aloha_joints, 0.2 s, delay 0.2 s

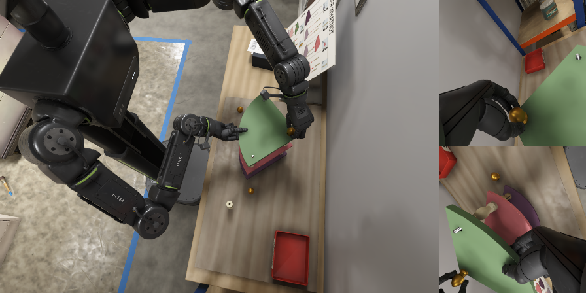R joints 32 28 -74 123 -9 -77 -116, 463 -2 234, 95 31 2, 2 1 -100, 7, tips 13 30 104, 20 49 105, 6 49 105, -9 36 47, -18 35 42. L joints 91 21 -108 73 100 -38 -7, 613 9 264, 0 2 -100, -56 83 2, 20, tips 12 -23 105, 20 -56 105, 5 -56 105, -9 -33 53, -18 -33 47. Torso joints 925. Base. Camera 491 -308 941, -14 32 -94, 98 17 -8
[1.592, 0.361, -1.881, 1.271, 1.746, -0.662, -0.127, 0.25, 0.012, -0.023, 0.105, 0.020, -0.056, 0.105, 0.005, -0.056, 0.105, -0.009, -0.033, 0.053, -0.018, -0.033, 0.047, 0.562, 0.488, -1.294, 2.152, -0.160, -1.346, -2.016, 0.08, 0.013, 0.030, 0.104, 0.020, 0.049, 0.105, 0.006, 0.049, 0.105, -0.009, 0.036, 0.047, -0.018, 0.035, 0.042, 0.925, 0.000, 0.000, 0.000]

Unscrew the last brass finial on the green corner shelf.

[1.710, 0.231, -2.049, 1.433, 1.071, -0.939, 1.428, 0.06, 0.013, -0.034, 0.102, 0.019, -0.051, 0.104, 0.005, -0.052, 0.104, -0.009, -0.033, 0.050, -0.018, -0.033, 0.045, 0.560, 0.488, -1.295, 2.148, -0.162, -1.339, -2.014, 0.00, 0.015, 0.049, 0.097, 0.018, 0.040, 0.101, 0.005, 0.039, 0.100, -0.009, 0.036, 0.046, -0.018, 0.035, 0.042, 0.926, 0.000, 0.000, 0.000]
